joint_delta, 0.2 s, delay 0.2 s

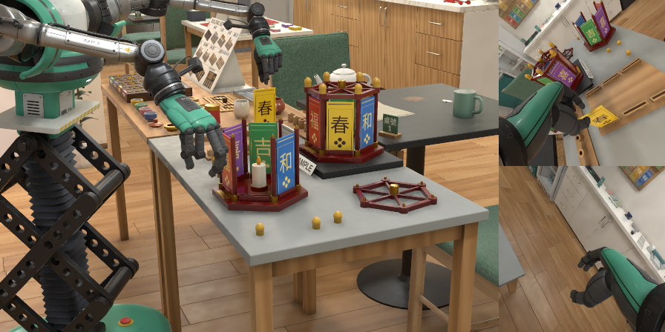R joints -21 107 14 105 65 -53 66, 512 -461 986, 2 -1 -100, 87 -50 2, 50, tips 15 14 124, 24 79 125, 6 80 125, -10 40 66, -22 39 59. L joints 110 77 -120 63 138 -72 -85, 470 514 949, 0 -1 -100, -50 87 0, 9, tips 15 -30 124, 15 -64 125, 6 -43 74, -10 -40 66, -22 -39 60. Torso joints 276. Base. Camera 830 -1666 1398, -18 93 -32, 98 18 -3

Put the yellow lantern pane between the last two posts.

R500500500500500500500501t500499500i500500500m500501500r500500500l500500500 L447489502493526538468501t500500500i500500500m500500500r500500500l500500500 B500500500
